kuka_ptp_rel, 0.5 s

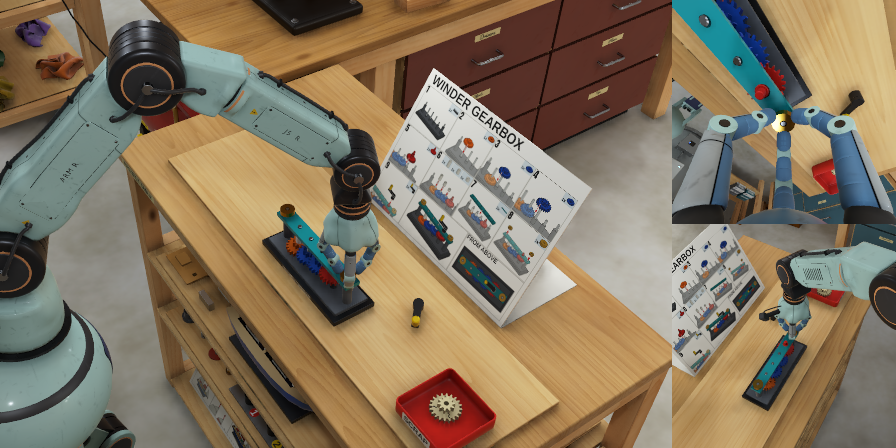R joints 31 29 94 5 51 37, 437 -271 107, 0 1 -100, 31 -95 -1, 22, tips 0 -19 146, 16 9 146, -17 10 146. Torso joints 279. Base. Camera -289 -1023 1222, 49 53 -69, 75 -66 2

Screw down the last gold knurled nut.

PTP_REL {A1 0.07, A2 0.23, A3 -0.31, A4 0.05, A5 0.09, A6 40.06}
GRIP(6.6)
SET_thumb({thumb_x 0.0, thumb_y 2.4, thumb_z -1.5})
SET_index({index_x -2.8, index_y -1.2, index_z -1.7})
SET_middle({middle_x 2.5, middle_y -2.1, middle_z -1.7})
